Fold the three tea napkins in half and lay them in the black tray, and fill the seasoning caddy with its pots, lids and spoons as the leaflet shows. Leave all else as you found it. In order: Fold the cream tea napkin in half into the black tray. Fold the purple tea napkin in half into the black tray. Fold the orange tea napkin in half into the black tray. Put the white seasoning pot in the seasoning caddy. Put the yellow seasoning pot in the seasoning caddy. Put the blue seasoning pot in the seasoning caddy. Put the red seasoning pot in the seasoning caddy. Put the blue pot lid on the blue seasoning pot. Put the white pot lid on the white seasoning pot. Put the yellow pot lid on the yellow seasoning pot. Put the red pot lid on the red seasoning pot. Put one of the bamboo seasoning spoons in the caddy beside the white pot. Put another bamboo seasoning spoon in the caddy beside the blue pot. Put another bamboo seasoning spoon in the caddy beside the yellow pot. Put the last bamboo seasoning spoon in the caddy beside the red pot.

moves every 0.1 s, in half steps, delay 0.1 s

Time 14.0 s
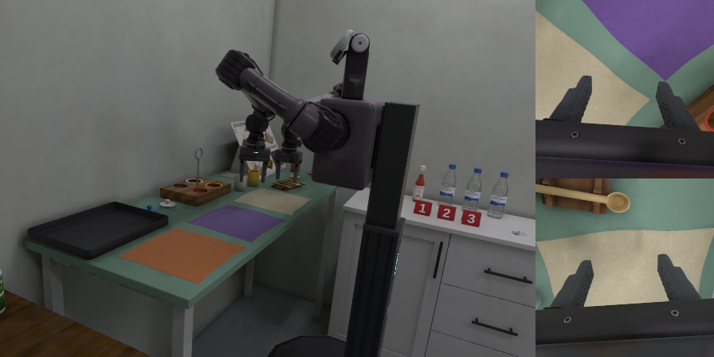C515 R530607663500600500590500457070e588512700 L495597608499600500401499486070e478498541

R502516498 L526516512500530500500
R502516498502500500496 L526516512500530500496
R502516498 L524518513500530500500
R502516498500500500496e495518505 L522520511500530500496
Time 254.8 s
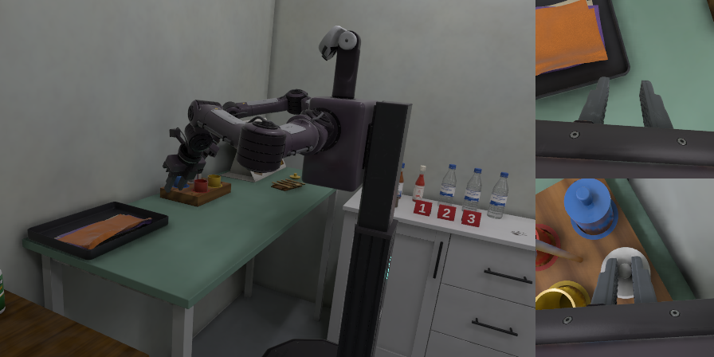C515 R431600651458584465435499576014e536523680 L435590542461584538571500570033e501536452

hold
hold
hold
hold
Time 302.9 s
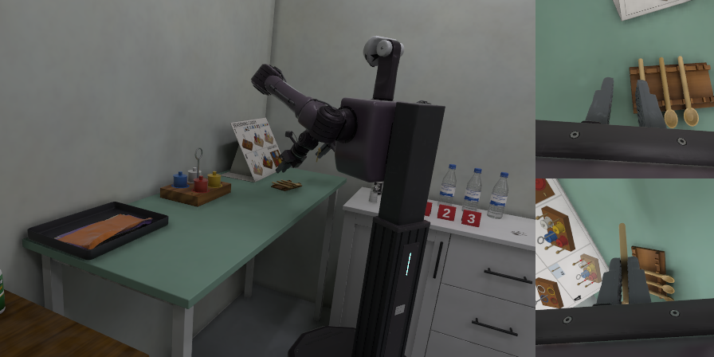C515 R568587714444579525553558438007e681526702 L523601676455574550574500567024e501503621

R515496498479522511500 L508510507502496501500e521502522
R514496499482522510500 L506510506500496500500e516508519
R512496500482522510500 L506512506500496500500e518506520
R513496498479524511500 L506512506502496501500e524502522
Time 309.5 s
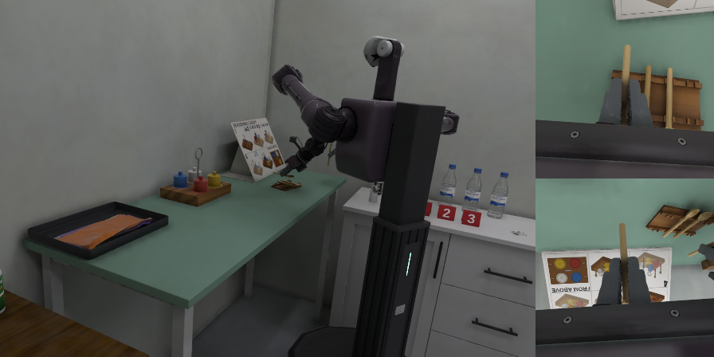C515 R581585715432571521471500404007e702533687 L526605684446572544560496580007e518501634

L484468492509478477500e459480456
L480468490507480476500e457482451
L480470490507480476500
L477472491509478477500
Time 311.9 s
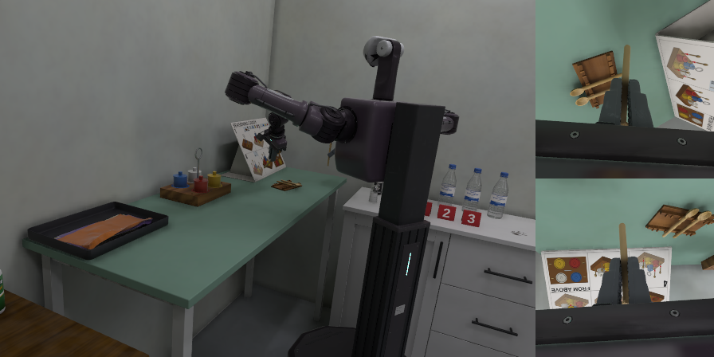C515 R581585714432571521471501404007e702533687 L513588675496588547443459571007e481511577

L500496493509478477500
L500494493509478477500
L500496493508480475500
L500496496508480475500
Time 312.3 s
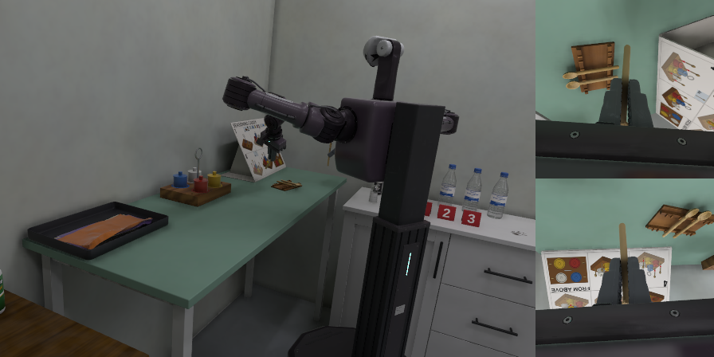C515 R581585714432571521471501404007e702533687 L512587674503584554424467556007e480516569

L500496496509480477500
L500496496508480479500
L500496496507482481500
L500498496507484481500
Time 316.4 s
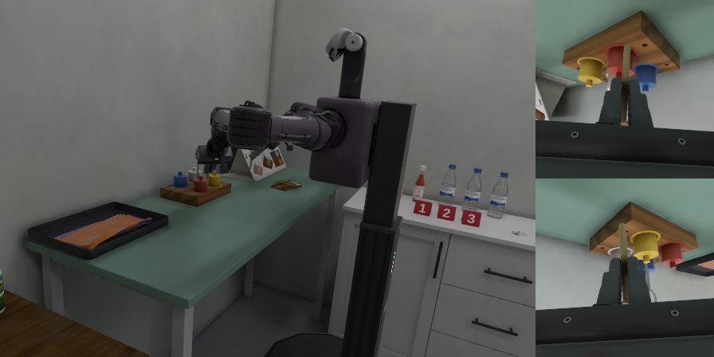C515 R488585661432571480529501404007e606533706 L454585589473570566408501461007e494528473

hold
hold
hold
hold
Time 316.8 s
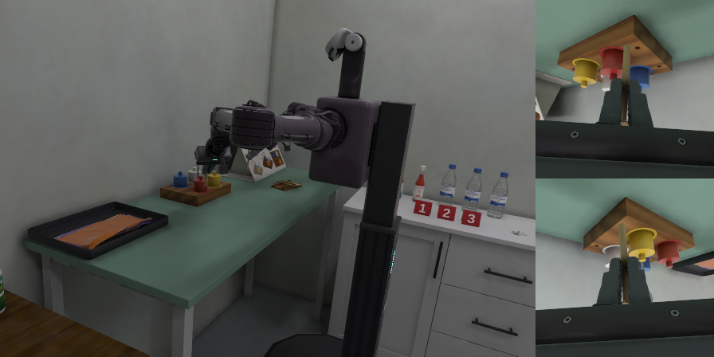C515 R487585661432571479530500405007e602533706 L454585587472570565408500460007e495528470

hold
R496498500 L496498500
R490498507500498500500 L490498507500502500500
R481500511500496500500 L483500512500504500500
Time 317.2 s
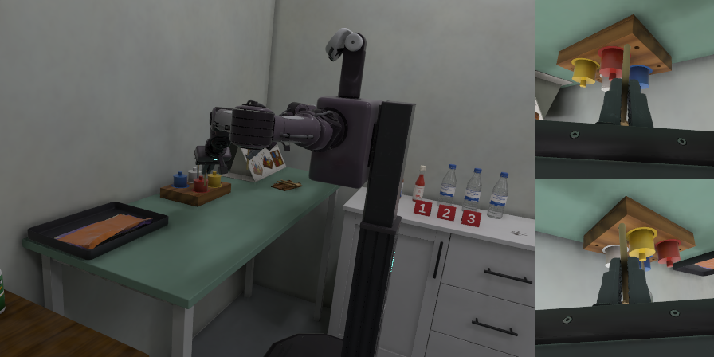C515 R486585661433571479530501405007e602533706 L453585587472570565408501460007e495528471

R475500513500496500500 L478500514500504500500
R469500514500496500500 L471498518500504500500
R465498516500494500500 L465498520501506502500
R459500516500494500500 L462500524501506502500
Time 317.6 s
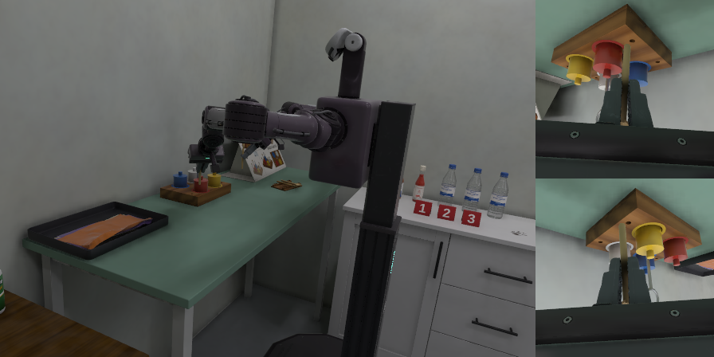C515 R480586664434571476534500406007e597532707 L447585591474571566407501463007e491526474

R453500517501492502500 L459502525500506500500
R448502517501492502500 L455502527500508500500
R448504515500492500500 L455502527500510500500e467484544
R448504511500490500500 L458502528500510500500e469486543
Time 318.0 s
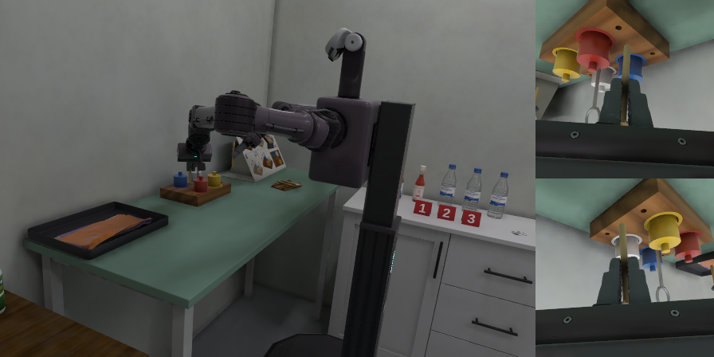C515 R469586668435571473539501408007e588532707 L437586597478571568405501469007e484524482

R449504508500490500500 L457504526501508502500e472488544
R452506506500492500500e444494493 L461506525501508502500e472492546
R455506503500492500500 L462506524500510500500
R456506500501490502500 L466508522500510500500
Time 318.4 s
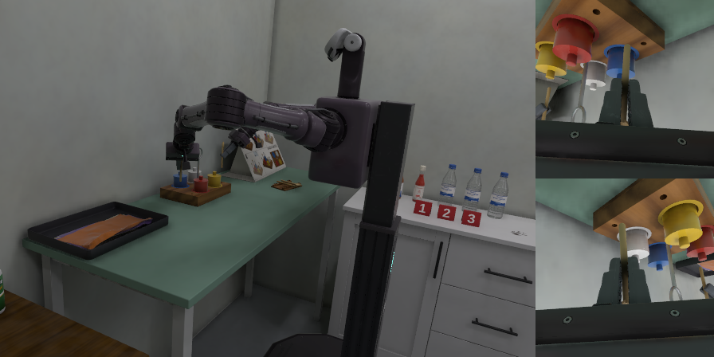C515 R457588670437571468546500411007e576532706 L427588604483570569403500476007e478521490

R459508497500490500500 L468508521501508502500
R464508494500492500500 L472508520501508502500
R468508493500492500500 L475508518500508500500
R474508490500494500500 L481508515500506500500
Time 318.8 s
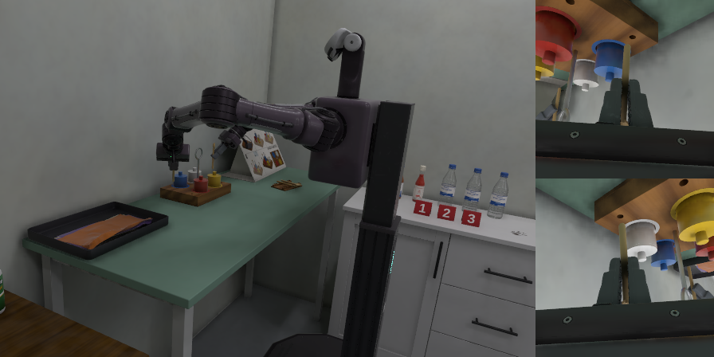C515 R448590669440571463552500415007e566532704 L420590608488570570401500483007e474521498

R476510491501496502500 L482510515500504500500
R480514489501498502500 L490514516
R481516487 L496516520
R485516487 L498516521
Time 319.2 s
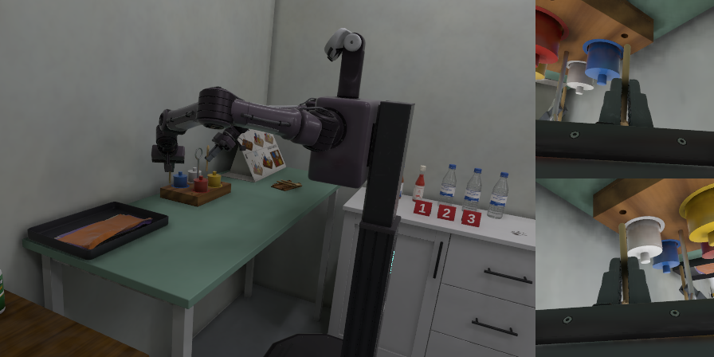C515 R442593667441571462555500416007e560533702 L416593612490570570401500486007e471522505

R488516488 L502516519
R491514491 L503514516
R493510490 L504510514
R495506494 L503506507
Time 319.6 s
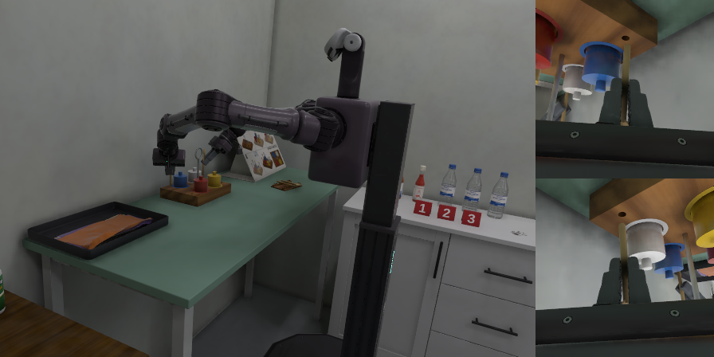C515 R439597665441571462555500416007e556534700 L416597616490571570401500485007e469524509

R498504496 L503502503
L503500501
hold
hold
hold
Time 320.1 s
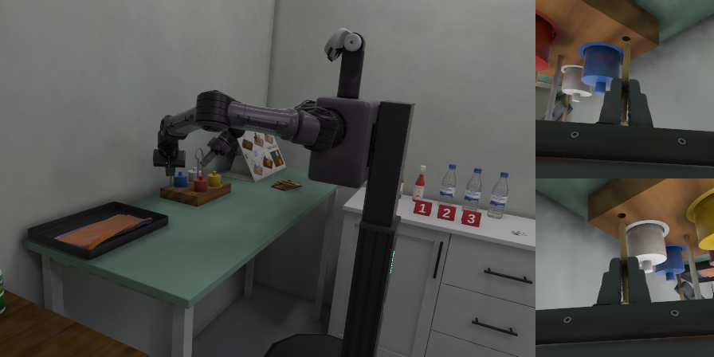C515 R438598664441571462555500416007e555535700 L416598617490570570401500485007e469525510

hold
hold
R505498502 L504498500
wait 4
R502502499
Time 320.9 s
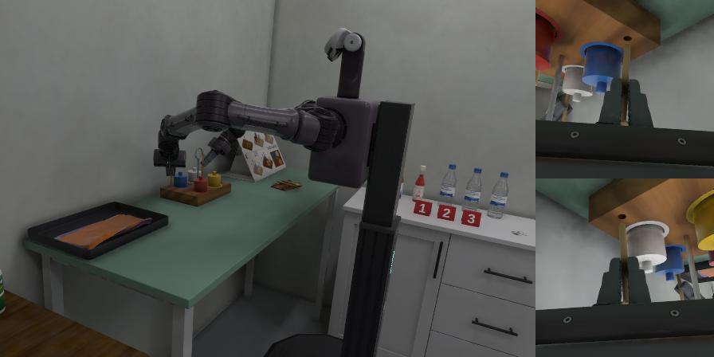C515 R439598664441571462555500416007e555535700 L417598618490570570401500485007e469525510

R503506497
R503508497
R502508499
R503508501
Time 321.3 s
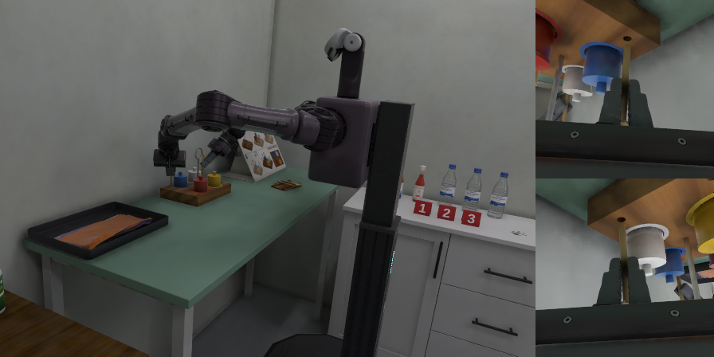C515 R439599664441571462555500416007e555536700 L417598618490570570401500485007e469525510

R504508498
R504508498
R502508499
R502508499
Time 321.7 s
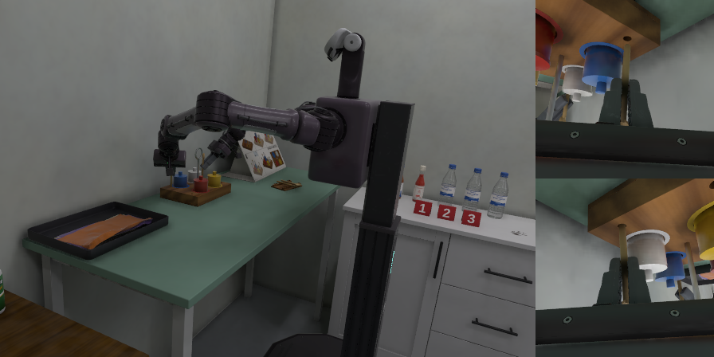C515 R439601664441571462555500416007e555537700 L417598618490570570401500485007e469525510

R502508499
R502508499e493498494
R502508499
R502506499
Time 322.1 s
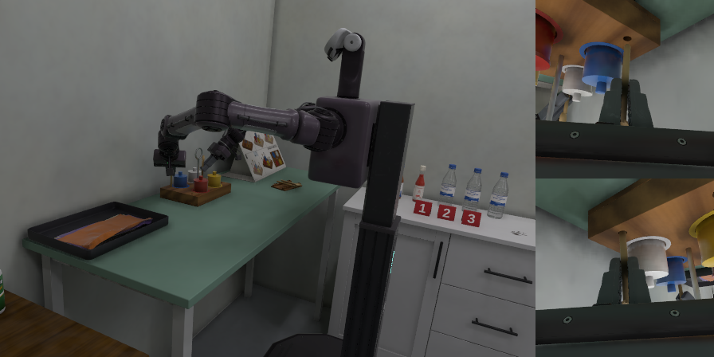C515 R439603664441571462554500416007e554537699 L417598618490570570401500485007e469525510

R504508498
R502508499
R502508499
R503508501
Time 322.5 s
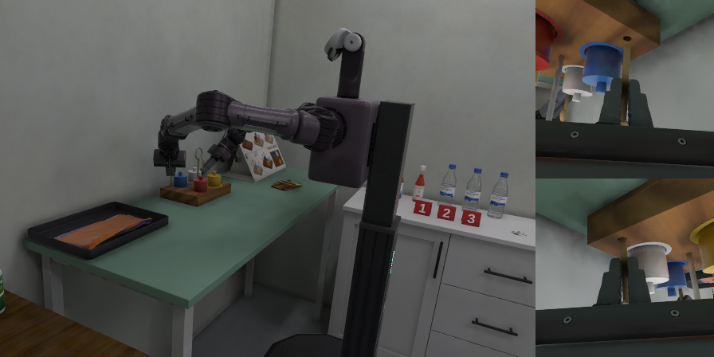C515 R439605664441571462555500416007e554538699 L417598618490570570401500485007e469525510

R503508501
R504508498
R504506498
R502502499
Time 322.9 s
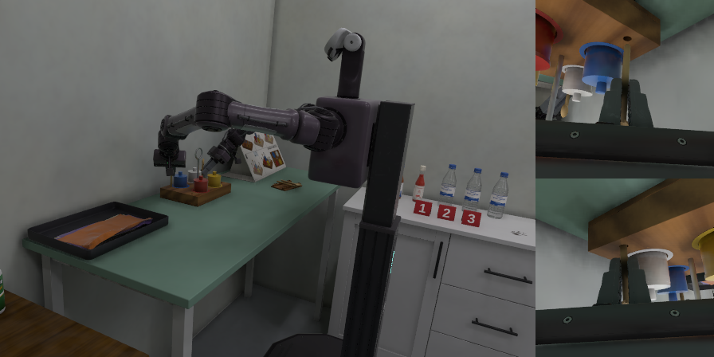C515 R439607664441571462555500416007e554539699 L417598618490570570401500485007e469525510

hold
hold
L502500499
L502502499
L504506498
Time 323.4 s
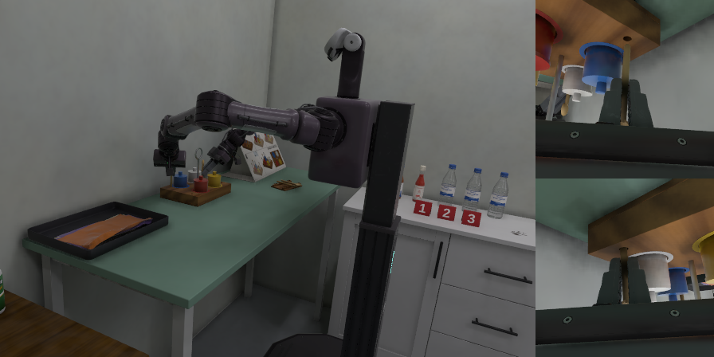C515 R439608664441571462555500416007e554539699 L417598618490570570401500485007e469525510

L504508498
L504508498
L502508499
L502508499
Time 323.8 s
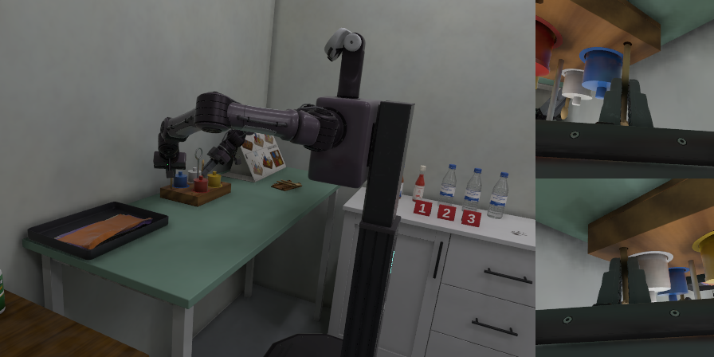C515 R439608664441571462555500416007e554539699 L417600617490570570401500485007e469526510

L502508499
L501508497
L501508497
L502508499
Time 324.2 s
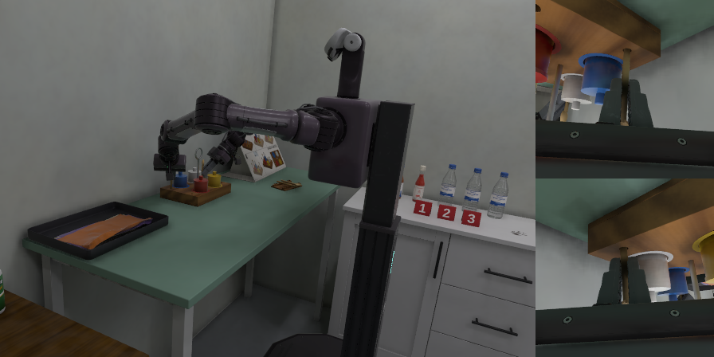C515 R439608664441571462555500416007e554539699 L417602617490571570401500486007e468527510

L502508499
L502506499e497500512
L504506498
L504508498
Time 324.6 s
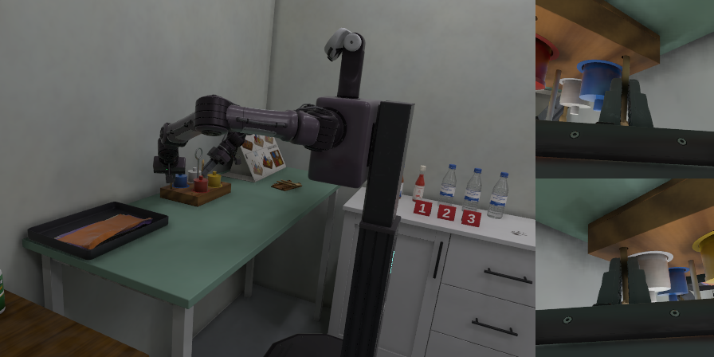C515 R439608664441571462555500416007e554539699 L417604617490570570401500485007e468527511

L502508499
L502508499
L502508499
L504508498
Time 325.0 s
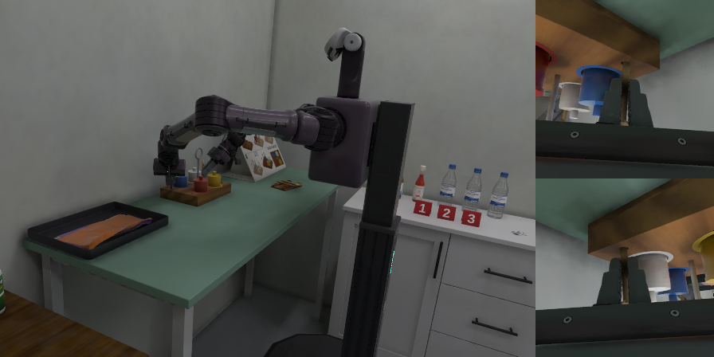C515 R439608664441571462554500416007e554539699 L417606617490570570401500485007e468528511

L504508498
L502508499
L502504499
R502500499
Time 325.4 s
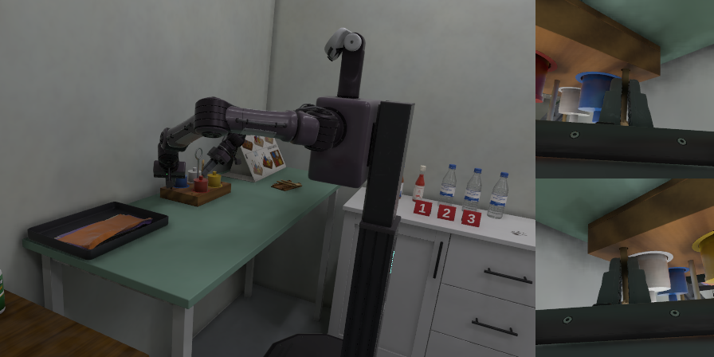C515 R439608664441571462555500416007e554539699 L417608617490570570401500485007e468529512

hold
L502498499500500500500
hold
hold
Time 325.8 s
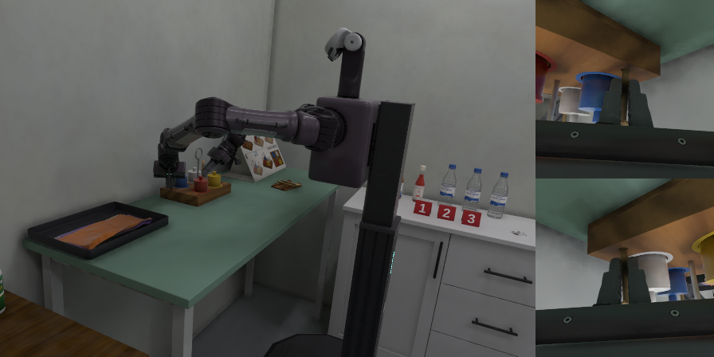C515 R439608664441571462555500416007e554539699 L417608617490570571401500485007e468529511

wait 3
R502498499500500500512 L502500499500500500512
L502500499498500501500
hold
hold
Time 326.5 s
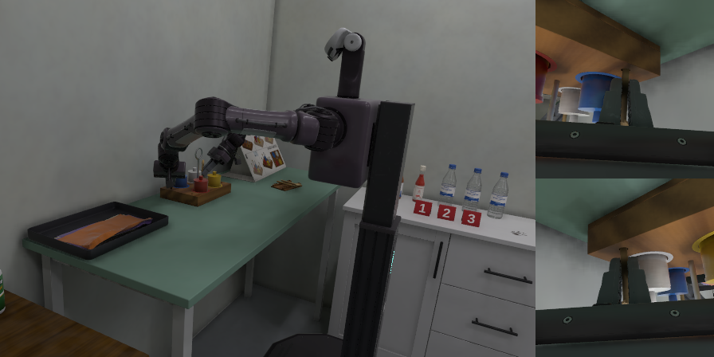C515 R439608664441571462555500416007e554539699 L417608617490571570401500485007e468529512

hold
hold
hold
hold
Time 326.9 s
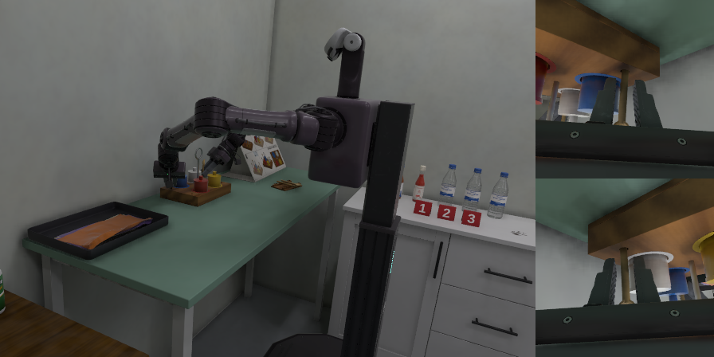C515 R438608664441571462555500416019e554539699 L417608617490571570401500485019e468529512

hold
hold
hold
hold
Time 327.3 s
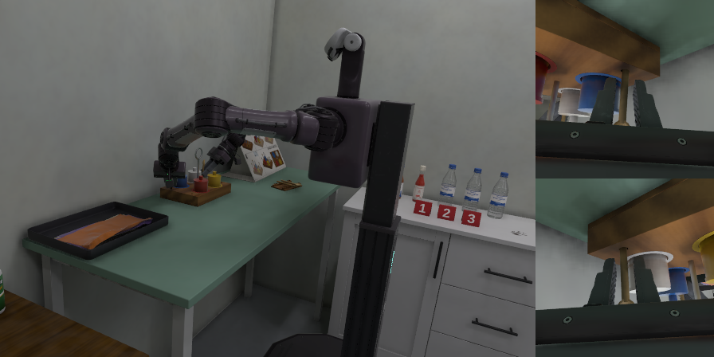C515 R438608664441571462555500416019e554539699 L417608617490571570401500485019e468529512

hold
hold
hold
R508492503 L505492496
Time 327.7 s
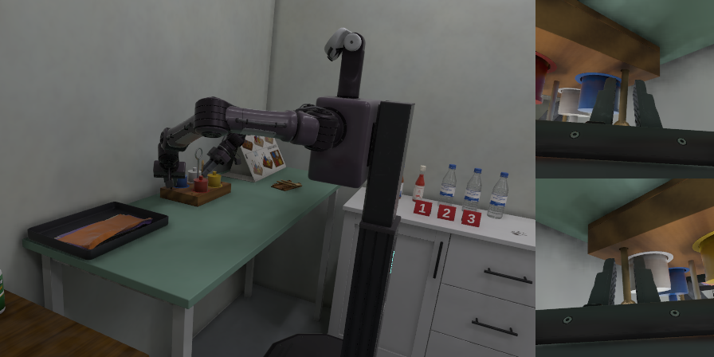C515 R438608664441571462555500416019e554539699 L417608617490571570401500485019e468529512

R511486506 L504488489
R516480510 L503480483
R521476512 L503476479
R525470517 L504470474
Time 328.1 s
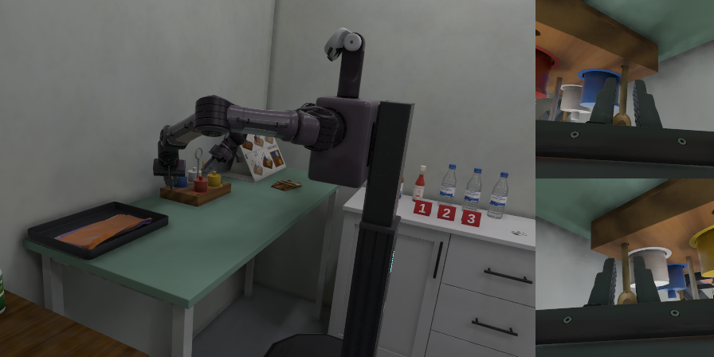C515 R440606666441571462554500416019e556538700 L417606615490571570401500485019e469528509

R526466519 L506466469
R530466517 L507466466
R531468510502498499500 L509468467500502500500
R527474501508492503500 L514476467496508506500
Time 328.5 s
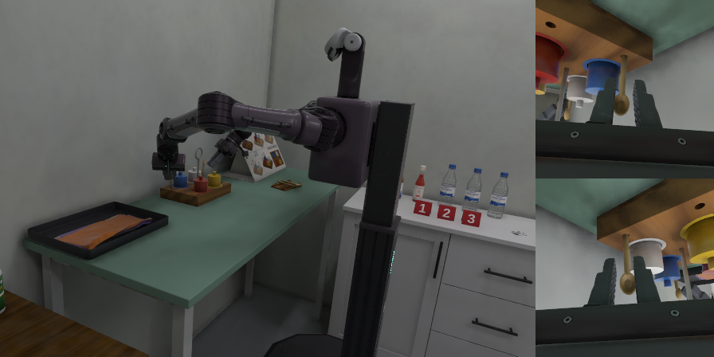C515 R447598670441571462555500416019e562535703 L418598608490571570401500485019e471525503

R523484492516484506500 L514482467491516513500
R520490486522478505500 L515486469488520517500
R519488483524476504500 L517486470487522519500
R520490480525476506500 L517488470488524521500e508474494
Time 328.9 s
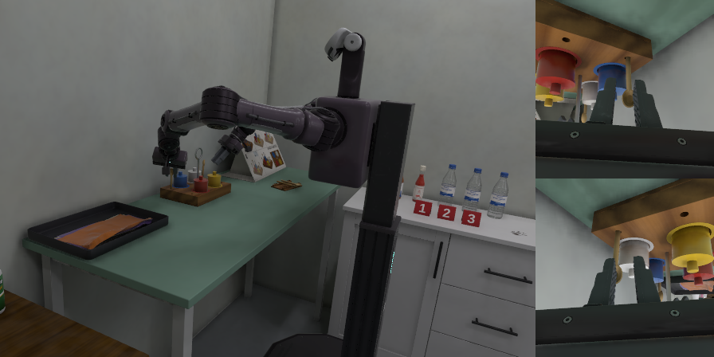C515 R451595668443574464565513425019e566532704 L421595601491574566401489498019e474522498

R523490478525476506503 L517488470487524519503
R521490477525476506500 L518490472487522519500
R518492476525476506500e491478495 L517490475487520519500e505498491
R518494476525476506500 L515492475487522519500
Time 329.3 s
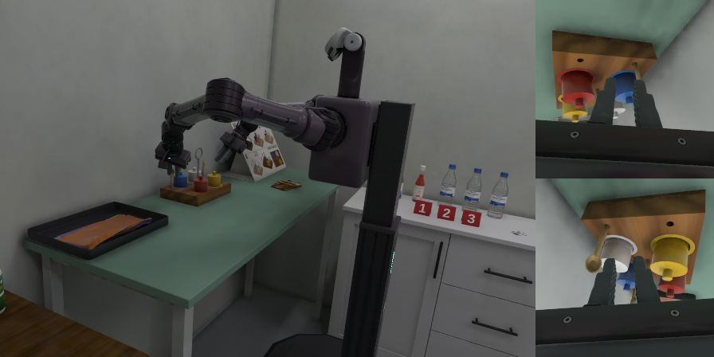C515 R455593664446578468576529442022e566529704 L424592595490579560405475517019e476516495

R519492474525476506500 L515494475485522520500
R519494474525476506500 L518492476485522520500e505496496
R519494474525476506500 L518492476487522519500e505504491
R519494474524476504500 L516494477487522519500
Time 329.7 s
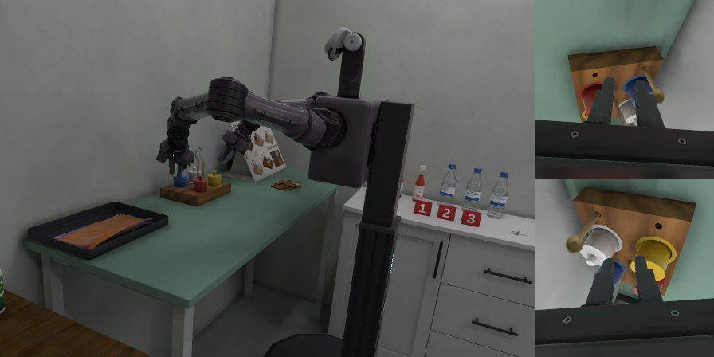C515 R459592658447581473583542463022e566525703 L427591590487583554414464536022e478516492

R516494473525476506500 L515494480487524519500
R514496474525476506500 L516496482487522519500
R514498474525476506500 L517496484487522519500
R513498476525476506500 L518496485485522520500
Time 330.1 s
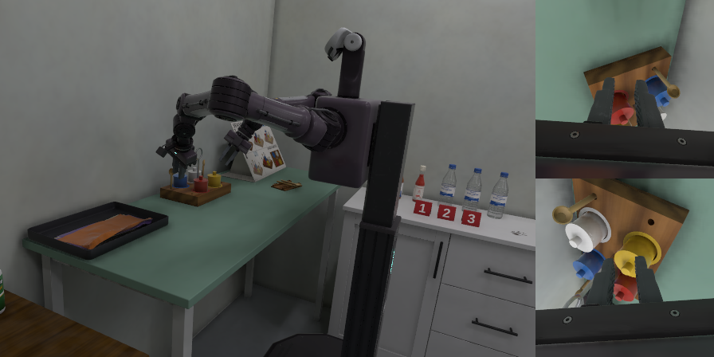C515 R462591652448583479585551488022e564522702 L430590586483586548428456553022e480515489

R514498478525476506500 L514498487485522520500
R514498478525476506500 L514498487487522519500
R510498478525476506500e482480489 L515498489487524519500e501506497
R510498478525476506500 L515498489488522521500
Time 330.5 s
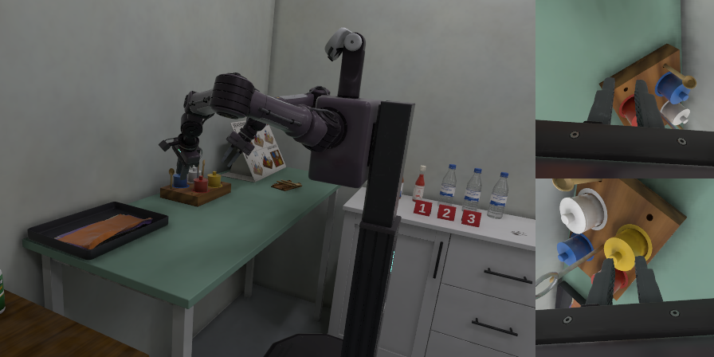C515 R464591648447584485583555514022e561519701 L433590583478588542445453569022e482513488

R512500477525476506500 L513500490487522519500
R511498480525476506500 L514500492487522519500
R509498481525476506500 L515498493487522519500
R508498479525476506500 L514498492487522519500
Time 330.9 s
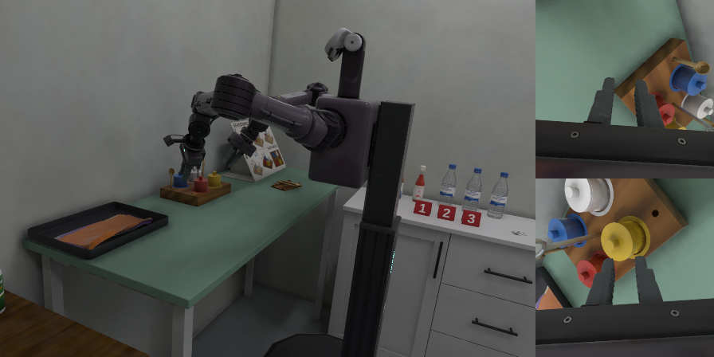C515 R466591643445583492575553539022e558515698 L436590581471588537465454582022e482514487

R509500476524478504500 L513498490487522519500e499512494
R507500477525478506500 L513498490488522521500e500510496
R507500477525476506500 L512500492486522522500e499504498
R508498479523476507500 L513498494485522520500e500498500
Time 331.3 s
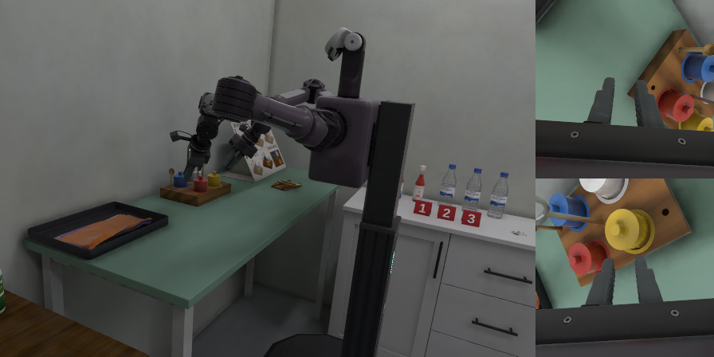C515 R467591638443582497564546561022e553512695 L438590579464587534487459590022e483515485

R506498480523476507500 L514498496487522519500e502496499
R505500478525476506500 L512498497487522519500
R505500478525476506500 L511500495487522519500
R505500478525476506500 L511500495487522519500
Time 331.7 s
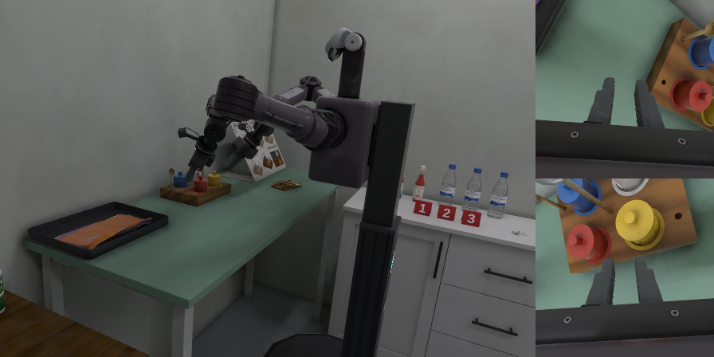C515 R468591633439579501549536580022e549509691 L440590578456584532508469595022e484515484

R505500478525476506500 L512498497487522519500
R503502479522478505500 L513498499487522519500
R503502479522478505500e478486475 L511498499489522518500e498516496
R502502479520480506500 L509500500490520516500e498518496
